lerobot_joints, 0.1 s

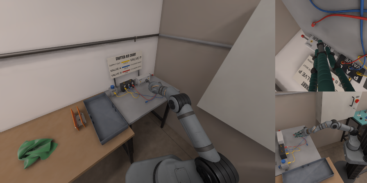R joints 92 -101 60 57 116 -18 -8, 788 -125 77, 84 -13 -52, -51 9 -85, 28. Torso joints 672. Head -10 40. Camera 23 154 657, 76 -13 -64, -17 -99 0
{"j1.pos": 92.3, "j2.pos": -100.8, "j3.pos": 60.0, "j4.pos": 56.6, "j5.pos": 115.7, "j6.pos": -18.4, "j7.pos": -7.6, "grip.pos": 22, "t1.pos": 672.4, "pan.pos": -9.8, "tilt.pos": 39.6}

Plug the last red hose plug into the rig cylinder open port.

{"j1.pos": 94.0, "j2.pos": -101.0, "j3.pos": 62.6, "j4.pos": 53.2, "j5.pos": 116.4, "j6.pos": -24.5, "j7.pos": -2.7, "grip.pos": 22, "t1.pos": 671.7, "pan.pos": -9.9, "tilt.pos": 39.6}
